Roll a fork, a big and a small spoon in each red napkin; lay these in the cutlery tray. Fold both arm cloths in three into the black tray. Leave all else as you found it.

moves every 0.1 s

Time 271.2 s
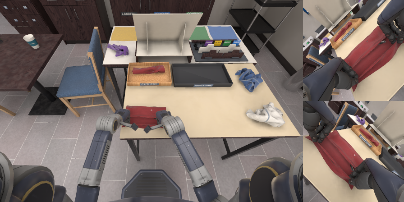C556 R514674331500600499477501597000t515540626i522552626m504549626r488547622l473549609e554633236 L468674333500600499481499402000t515461625i522449626m504451626r487453622l473451610e450632232 E500556

L500505497
R500504499499500499500
hold
R501505498499500500500
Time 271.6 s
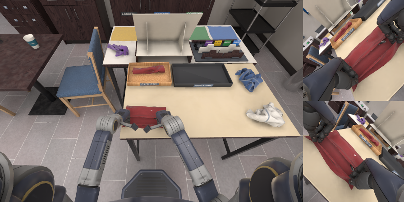C556 R514674331501600498477502597000t515540626i522552626m504549626r488547622l473549609e554633237 L468674333500600499481499402000t515461625i522449626m504451626r487453622l473451610e450632232 E500556

R501504498499500500500
L499505498498500500500
R500504499498500500500
hold
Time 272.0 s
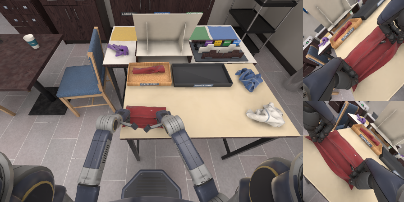C556 R514674331501600497477503597000t515540626i522552626m504549626r488547622l473549609e555633237 L468674333500600498481498402000t515461625i522449626m504452626r487453622l473451610e450632233 E500556

L500505498498500501500m500504498
R500504498499500499500
hold
R501505499
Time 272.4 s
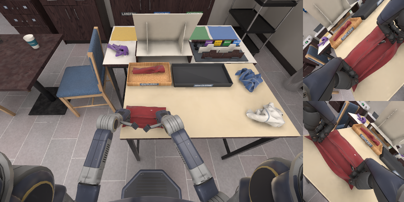C556 R514674331501600496477504597000t515540626i522552626m504549626r488547622l473549609e555633238 L468674333500600496481496402000t515461625i522449626m504452626r487453622l473451610e450632234 E500556

R501504499498500500500
hold
hold
hold
R501500499501500500500t501518494i498488496m500496498 L499501498t502481494i499508497m500505498
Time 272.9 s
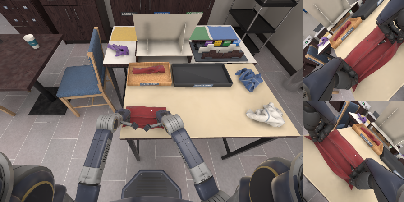C556 R514674331501600495477505597000t515540626i522552626m504549626r488547622l473549609e555633239 L468674333500600496481496402000t515461625i522449626m504452626r487453622l473451610e450632234 E500556

R501496500t501518493 L499498499500500500500t502480493
R501493501m500495497 L500494500i499509496
R501491501501500501500 L500492500
R501491501 L501490500t501480493
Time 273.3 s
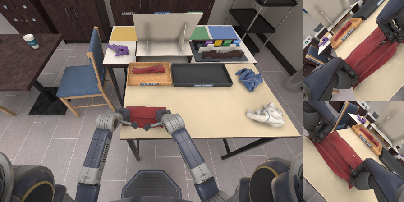C556 R515672331501600496477504597000t515540625i521552626m504549626r488547622l473549609e555633238 L468672332500600496481496402000t515461626i522449626m503453626r487453622l473451610e450633233 E500556

R501491502501500500500t502518493 L501490501
R501490503 L501491502
R501491503 L501491503
R501491504 L500491504
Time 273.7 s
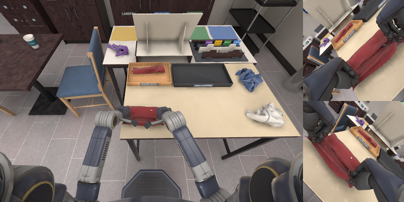C556 R515668332501600497477503597000t515540625i521552626m504549626r488547622l473549609e557633241 L468668334500600496481496402000t515461626i522449626m503453626r487453622l473451610e450633236 E500556

R501491506 L500492505499500500500
R500492507499500500500 L500492506
R500493507 L500493507499500501500
R500493507499500500500 L500493507
